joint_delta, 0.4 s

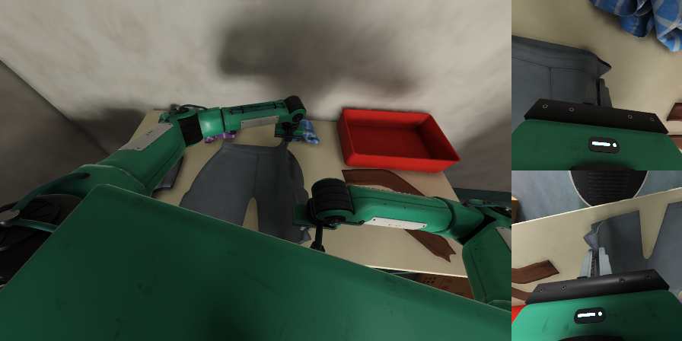R joints 58 31 -85 140 -118 102 -87, 302 -85 157, 0 1 -100, -19 98 0, 10. L joints 66 16 -80 75 61 -85 69, 670 48 91, 11 2 -99, 20 -98 0, 4. Torso joints 721. Base. Head 17 57. Camera 122 20 698, 51 16 -84, 29 -96 0

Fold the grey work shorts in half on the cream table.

R591423455486566472587496 L505523505528507489501498 B500500500
